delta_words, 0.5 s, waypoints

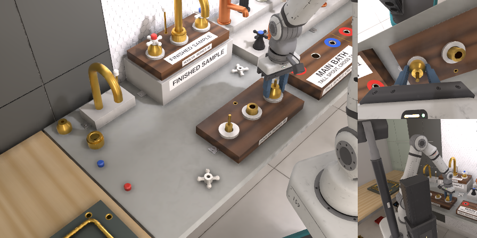R 260 840 936, 0 100 0, -89 0 -45, 43. Base. Camera 894, -2 71 70, 100 3 0

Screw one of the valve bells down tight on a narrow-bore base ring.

R near 1 cw 65 tipright 1 close 10 B501500500
